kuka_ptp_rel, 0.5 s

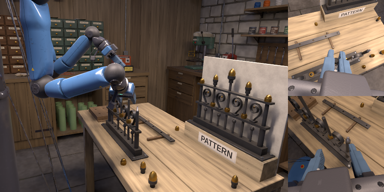R joints 44 -6 116 53 -106 -77, 413 -297 301, 48 60 -64, 78 -63 0, 54. L joints -39 8 128 -6 -92 6, 478 -74 425, 61 -35 -71, -50 -87 0, 11. Torso joints 831. Base. Camera 28 -1182 573, 45 85 -25, 89 -46 3

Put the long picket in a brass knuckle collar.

L: PTP_REL {A1 -0.09, A2 -1.33, A3 -1.07, A4 -0.06, A5 2.37, A6 0.33}
L: GRIP(0.0)
